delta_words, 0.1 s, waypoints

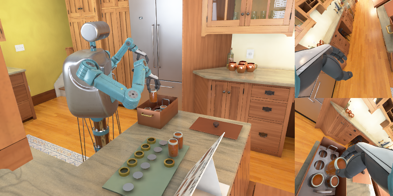R 14 497 1453, -1 100 0, 81 1 59, 39, tips 15 19 124, 24 73 125, 6 73 125. L -64 413 1937, 0 100 0, -99 0 -14, 44, tips 15 -18 124, 24 -76 125, 6 -76 126. Base. Camera 735, -2 36 93, 100 5 0

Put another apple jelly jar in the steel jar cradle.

R left 3 up 2 away 48 cw 5 close 15t504534490i498483496m500482494 L right 0 tipaway 0 open 1t500500500i500500500 B500500500
